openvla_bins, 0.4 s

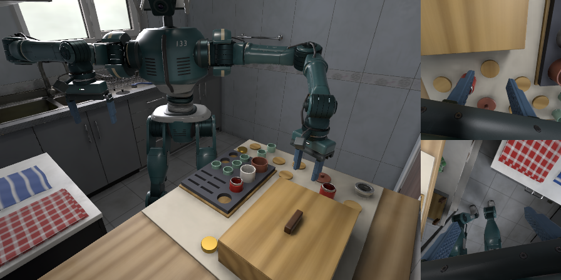R -374 -67 740, 2 88 48, -100 0 6, 110. L 290 94 691, 2 88 48, -52 -41 75, 55. Base. Camera 534, -3 -88 -48

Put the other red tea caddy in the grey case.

128 128 128 128 128 128 255 184 147 132 127 83 103 128 128 128 128
